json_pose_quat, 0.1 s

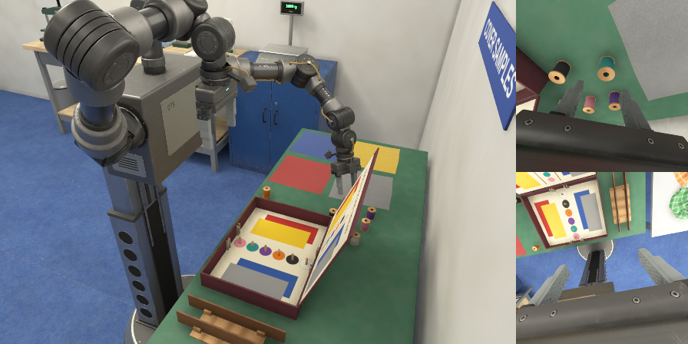R 343 -177 1363, 0 0 -100, 0 -100 0, 110. L 605 373 892, 24 -23 -94, 67 74 -1, 57. Base. Camera 699 -841 1752, -30 77 -56, 93 37 0
{"right": {"position": [0.343, -0.177, 1.363], "rotation": [0.001, -1.000, 0.001, -0.001], "gripper": 0.110}, "left": {"position": [0.605, 0.373, 0.892], "rotation": [0.155, 0.356, 0.920, -0.063], "gripper": 0.057}, "base": [0.000, 0.000, 0.000]}

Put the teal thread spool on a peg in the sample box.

{"right": {"position": [0.343, -0.178, 1.362]}, "left": {"position": [0.607, 0.375, 0.880], "rotation": [0.162, 0.376, 0.910, -0.063]}}
